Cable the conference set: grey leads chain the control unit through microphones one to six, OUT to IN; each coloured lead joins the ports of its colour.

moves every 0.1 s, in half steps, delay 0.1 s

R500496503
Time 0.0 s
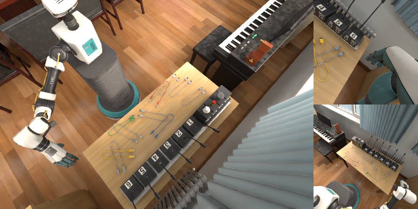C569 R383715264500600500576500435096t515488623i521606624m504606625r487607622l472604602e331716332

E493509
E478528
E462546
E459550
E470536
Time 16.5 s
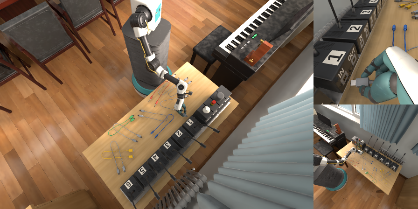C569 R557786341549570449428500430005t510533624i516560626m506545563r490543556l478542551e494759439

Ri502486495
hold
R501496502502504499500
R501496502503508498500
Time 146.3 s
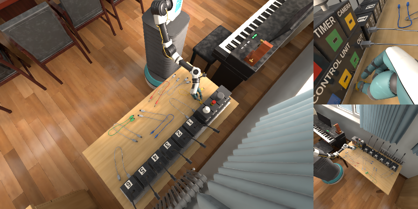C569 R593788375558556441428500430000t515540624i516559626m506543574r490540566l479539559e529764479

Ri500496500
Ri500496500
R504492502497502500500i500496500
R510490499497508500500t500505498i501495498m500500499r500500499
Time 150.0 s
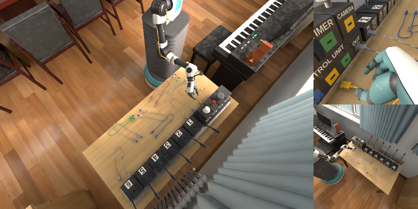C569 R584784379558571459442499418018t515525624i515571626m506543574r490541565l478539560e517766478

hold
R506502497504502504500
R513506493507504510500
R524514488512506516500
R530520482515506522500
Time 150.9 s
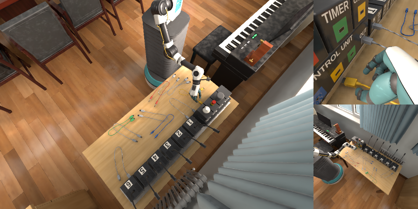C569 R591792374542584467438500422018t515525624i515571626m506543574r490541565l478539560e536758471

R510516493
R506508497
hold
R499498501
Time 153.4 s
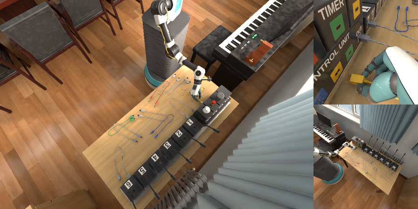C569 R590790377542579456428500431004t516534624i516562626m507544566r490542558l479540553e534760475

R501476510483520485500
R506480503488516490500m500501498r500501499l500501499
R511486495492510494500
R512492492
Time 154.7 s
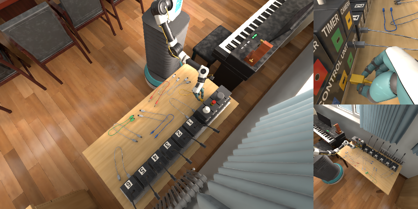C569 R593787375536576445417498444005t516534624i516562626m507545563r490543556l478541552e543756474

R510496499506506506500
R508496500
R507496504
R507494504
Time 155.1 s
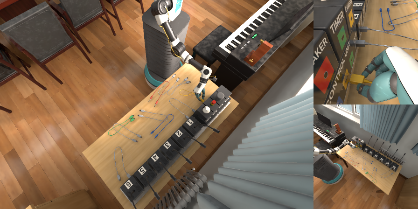C569 R595787375532578446416498446005t516534624i516562626m507545563r490543556l478541552e546753473

R506494503502498496500
R506494500503496494500
hold
Rt502512496i502487496l500500499
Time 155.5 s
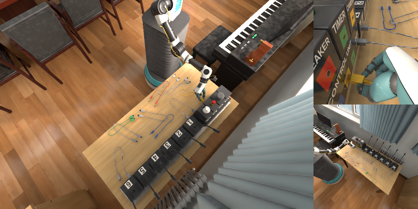C569 R596787375535578448416500445004t516534624i516562626m507545563r490543556l478541552e546753473

Rt502515495i502484495
Rt503517494i503482494
Rt502519492i503480492
R500496500500496500500t503524490i504475490
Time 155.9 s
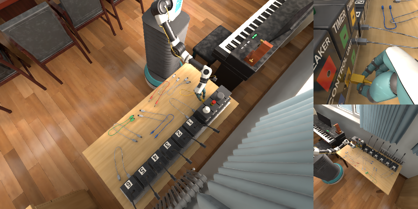C569 R596787375535578448417500445004t516535624i515562625m507545563r490543556l478541551e546753473

R497496497499488501500t503525490i505474489
R496494496497486500500i501473488
R499496499500490497500t506523490i497473487
R499496499503498494500t508521492i502477491
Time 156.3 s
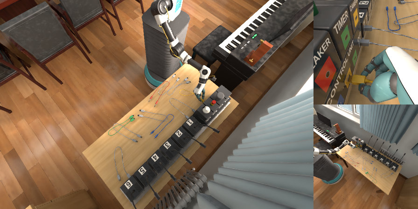C569 R596787374538578450420500440003t513535624i516562625m507545563r490543556l478541551e544754473

R500494497504502496500t507514496i502485495r499501499
Rt507516494i503483494
R503494497t506519493i503480492
R503498500500502500500t503517494i503482494
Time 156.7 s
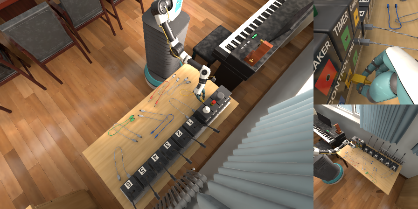C569 R596786374539578451420503440004t518535624i515562625m507545563r489543556l478542551e544754472

Rt501511497i502488497
R499496501t500514495i502486495
Rt501517494i503483494
R499496501t501519493i503480493
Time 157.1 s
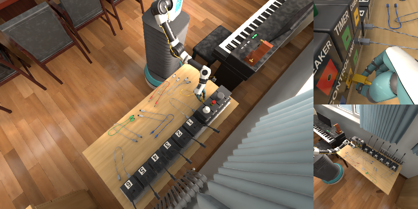C569 R596786373539578451419503441004t517534624i515562625m507545563r489543556l478542551e544753472

R498496504t501511496i502488496
R496496507499498501500t500511496
R490496510497494503500
R486498511494492506500
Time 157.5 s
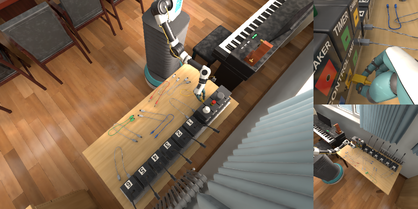C569 R595787374539578451420502440004t517534624i515562625m507545563r489543556l478542551e543755473

R484496510494492506500
R488498508496494504500
R491496505
hold
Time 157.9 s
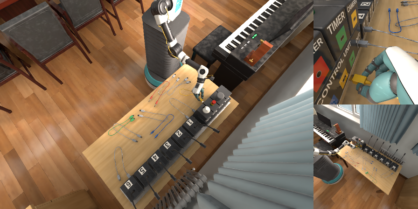C569 R593787375539578451423498436004t517534624i515562625m507545563r489543556l478542551e540757474

hold
hold
hold
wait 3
Rt499512496
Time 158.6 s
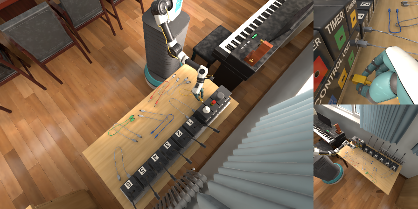C569 R593787375539578451423498436004t517534624i515562625m507545563r489543556l478542551e540757474

hold
hold
R501496501496496498500
R504498502489490497500
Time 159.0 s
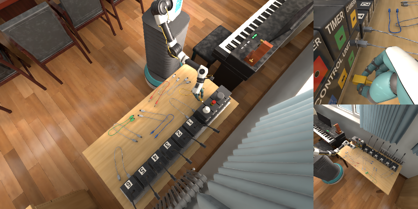C569 R593787375539577450423498436004t515534624i515562625m507545563r489543556l478542551e539757474

R506498500483482494500
R506500500479478492500
R506498497483482494500
R506498497i502487496
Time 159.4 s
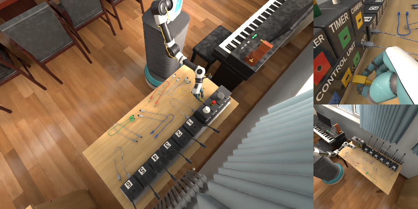C569 R594787374548570447431493428004t515534624i515562625m507545563r489543556l478542551e534761476

R504494499496496498500i502488496
Rt501512497
hold
hold
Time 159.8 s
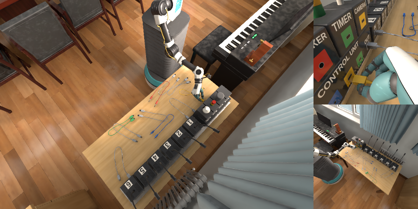C569 R595787374550569447432492427005t515534624i516561625m507545563r489543556l478542551e534761476

R499496501
hold
hold
hold
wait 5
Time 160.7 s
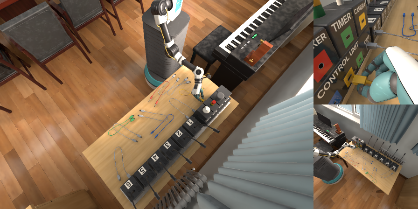C569 R595787374550569447432492427005t515533624i516561625m507545563r489543556l478542551e534761476

hold
hold
hold
hold
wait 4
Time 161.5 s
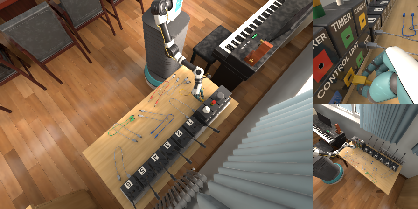C569 R595787374550569447432492427005t515533624i516561625m507545563r489543556l478542551e534761476

hold
Rt502513496
hold
hold
hold
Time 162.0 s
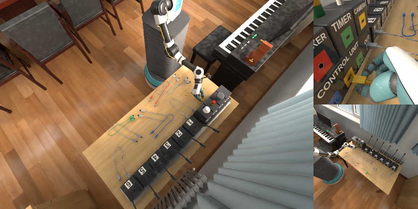C569 R595787374550569447432492427005t516533624i516561625m507545563r489543556l478542551e534761476

hold
hold
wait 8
Ri502489497
hold
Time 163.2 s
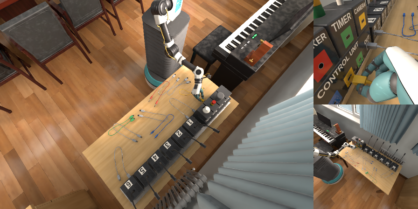C569 R595787374550569447432492427005t516533624i516561625m507545563r489543556l478542551e534761476

hold
hold
hold
hold
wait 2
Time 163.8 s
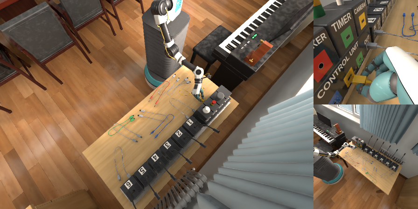C569 R595787374550569447432492427005t516534624i516562626m507545563r489543556l478542551e534761476

hold
hold
hold
hold
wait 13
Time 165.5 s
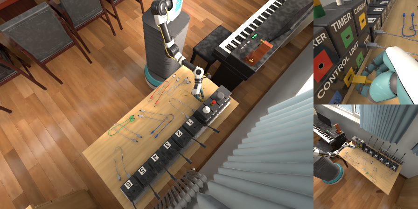C569 R595787374550569447432492427005t516534624i516562626m507545563r489543556l478542551e534761476

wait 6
R500496503502506496500
R500496503503514492500
R501496501504520490500
R501498501503518492500
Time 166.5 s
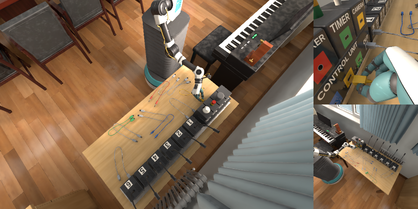C569 R595787374549568445428496430005t516534624i516562626m507545563r489543556l478542551e536760476

R501496501502512493500
hold
R500496500
R503496497
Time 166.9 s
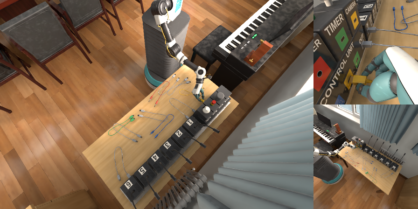C569 R595787373547567443423499436005t516534624i516562626m507545563r489543556l478542551e537759476

hold
R504496499
R504496499
hold
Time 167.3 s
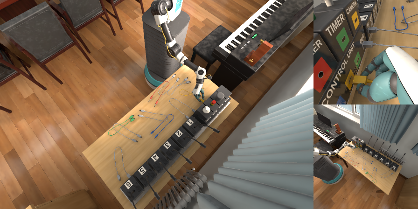C569 R596787373547567443423499436005t516534624i516562626m507545563r489543556l478542551e538759475

hold
Rt503515495i502486495
Rt503518494i502483494
Rt503520493i503480493
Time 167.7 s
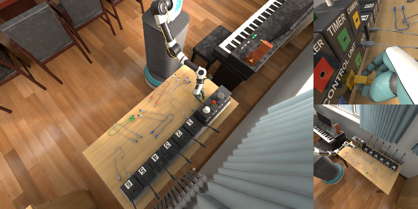C569 R596787373547567443423499436004t515534624i516562625m507545563r489543556l478542551e538758475

Rt504523491i504478492
Rt504525489i504476490
Rt504526489i503474489
Rt505525489
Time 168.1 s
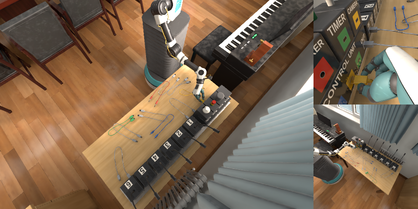C569 R596787373548567443423499436003t515535624i516562626m507545563r489543556l478542551e538758475

hold
hold
hold
hold
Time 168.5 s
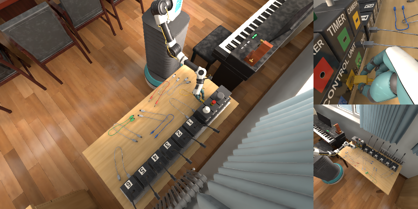C569 R596787372547567443423499436002t514536623i519562626m507545563r489543556l478542551e538758475

hold
Rt507524490i501473488
hold
hold
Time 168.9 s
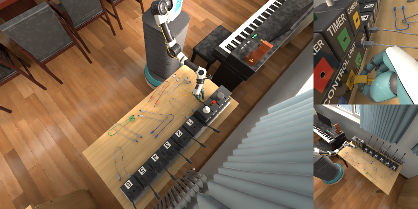C569 R596787372547567443423499436003t514536624i519562626m507545563r489543556l478542551e538758475

hold
Rt507524489
hold
hold
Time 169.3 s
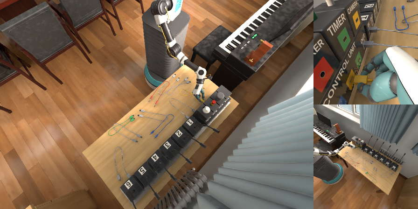C569 R596787373547567443423499436003t516536624i518562626m507545563r489543556l478542551e538758475

hold
hold
hold
hold
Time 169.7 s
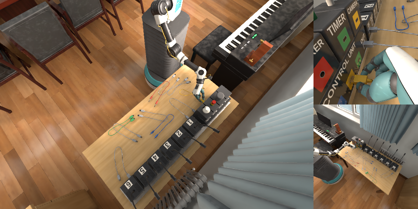C569 R596787373548567443423499436003t518536623i518562626m507545563r489543556l478542551e538758475

hold
hold
hold
hold
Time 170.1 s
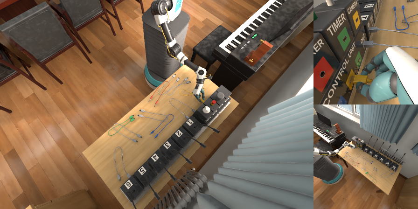C569 R596787373548567443423499436003t518536623i518562626m507545563r489543556l478542551e538758475

hold
hold
R499496501t503523491i502475489
R497496503t503522492i501476490
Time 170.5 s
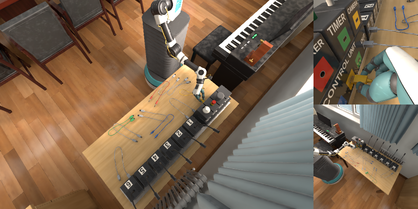C569 R596787373548567443423499436003t519535624i517562626m507545563r489543556l478542551e538758475

R494494503t503521492i502478491
Rt502520492i504479492
R497494503t498513495i502486495
Rt496507498i501491497
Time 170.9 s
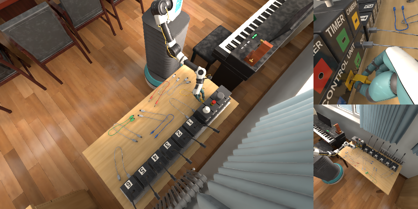C569 R595787373548567443423499436003t522535624i515562625m507545563r489543556l478542551e537759475

hold
hold
Ri501491498
R500496503499500501500
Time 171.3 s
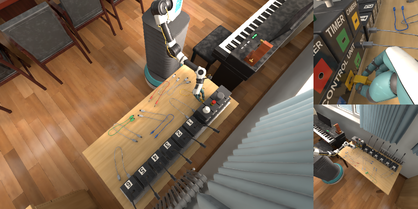C569 R595787373548567443423499436005t518534624i515562625m507545563r489543556l478542551e537759475

R500498506487502507500
R503500509477504511500
R503502509481502509500
R504498504490500504500
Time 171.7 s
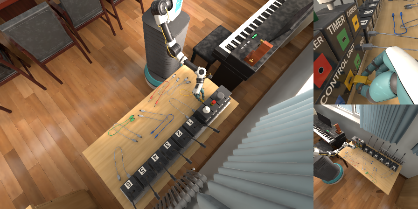C569 R595787373543563436423489437005t518534624i515562626m507545563r489543556l478542551e538759477

R503496503
R504496504
R504494504t498508498
hold
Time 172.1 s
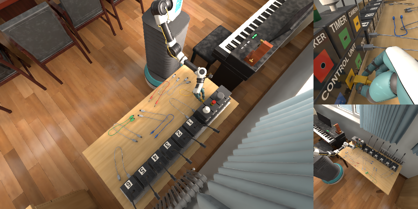C569 R596787374543563435423488437005t518534624i515562626m507545563r489543556l478542551e539759477

hold
hold
R499496501
R496496498500496497500
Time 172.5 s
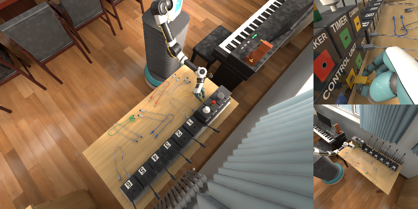C569 R596787374543563435423488437005t516534624i515562626m507545563r489543556l478542551e539759477

R492496497500494492500
hold
R497496500500496497500
hold
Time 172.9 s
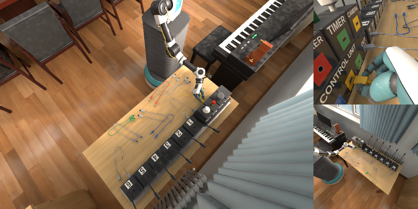C569 R596787373547561437424491435005t516534624i515562626m507545563r489543556l478542551e536760477

hold
hold
hold
R499494501503502497500
R500494500506502497500
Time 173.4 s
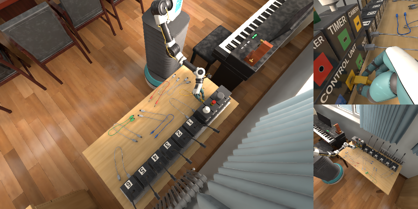C569 R596787373548561437425491435005t516534624i515562626m507545563r489543556l478542551e536760476

R501492501506502497500
R503496500
R504496499
hold
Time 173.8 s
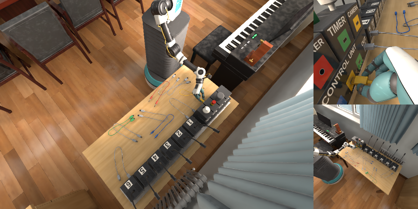C569 R596787373548563438424494435005t515534624i515562626m507545563r489543556l478542551e537759476

R504496499t501511496i502488496
Rt502513496i502486496
Rt502514495i502485494
Rt503516495i503483494
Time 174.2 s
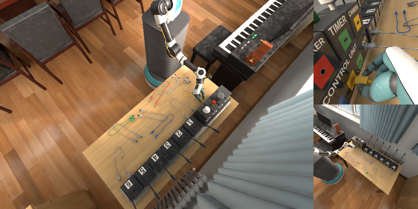C569 R596787372548563438424494435004t515534624i515562626m507545563r489543556l478542551e538759476

Rt503518494i503481493
Rt503519493i503480493
R501494501503500497500
R501492501509504492500
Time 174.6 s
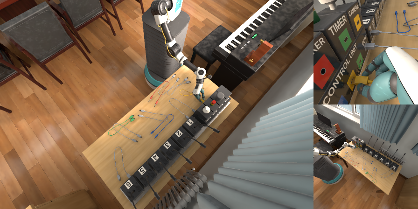C569 R596787372548563438424494435004t515535624i515562625m507545563r489543556l478542551e538759476

R501492501510504490500
R503494500504504493500
hold
R503494500
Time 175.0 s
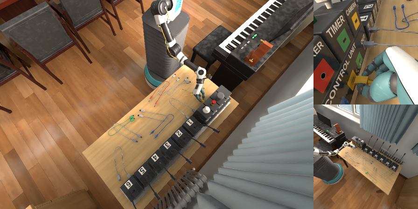C569 R596787372549563440422501437004t515535624i515562625m507545563r489543556l478542551e538759475

hold
hold
hold
R504494499501502499500
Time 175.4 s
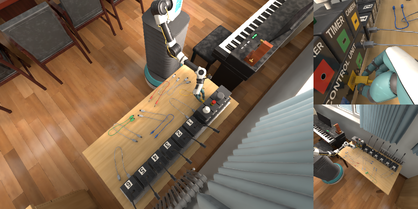C569 R596786372549563440422501437004t515535624i515562625m507545563r489543556l478542551e538759475

R506494497503506497500
R510494496503508494500
R510496496503506494500
R509494495502504496500
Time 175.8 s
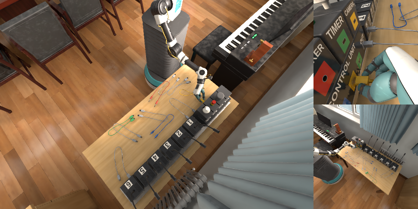C569 R597786372548563439420504440003t514535624i515562626m507545563r489543556l478542551e540757474

hold
Rt506518494
hold
hold
